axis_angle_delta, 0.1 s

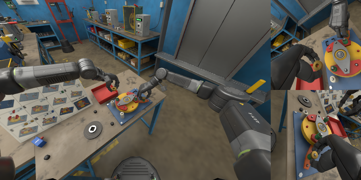R 506 -65 63, 0 0 -100, -8 100 0, 22, tips 15 28 124, 24 66 125, 6 64 124, -10 43 56, -22 42 51. L 500 142 166, 0 0 -100, -83 56 0, 26, tips 15 -26 124, 24 -68 125, 6 -67 125, -10 -43 56, -22 -42 51. Base. Head 0 45. Camera 75 0 579, 70 0 -71, 0 -100 0

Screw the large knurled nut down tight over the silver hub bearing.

right position: -0.1 0.0 0.0; rotation: -0.01 0.00 1.00 30.9; gripper: 2.1; thumb: 0.0 0.1 0.1; index: -0.1 0.0 0.0; middle: 0.1 0.2 0.1; ring: 0.0 -0.3 1.0; little: 0.1 -0.3 0.9
left position: 0.0 0.0 0.0; rotation: -0.95 -0.32 -0.02 0.1; gripper: 1.2; thumb: 0.0 -1.3 -0.3; index: -0.1 0.7 -0.2; middle: 0.1 0.5 -0.2; ring: 0.0 0.0 0.0; little: 0.1 0.1 0.1
base: 0.0 0.0 0.0
